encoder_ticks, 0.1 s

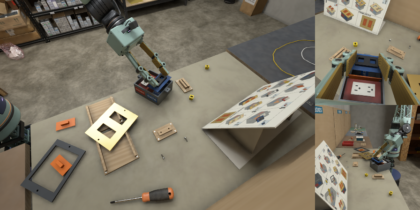R joints 12 47 106 -104 39 -35, 899 -391 118, 36 -70 -61, -89 -46 0, 66. Torso joints 140. Base. Camera 689 -809 570, 25 52 -82, 89 -45 -1
2180,2580,3249,864,2497,1653,66,140,0,0,2048

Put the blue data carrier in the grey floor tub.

2180,2585,3250,857,2499,1663,52,140,0,0,2048
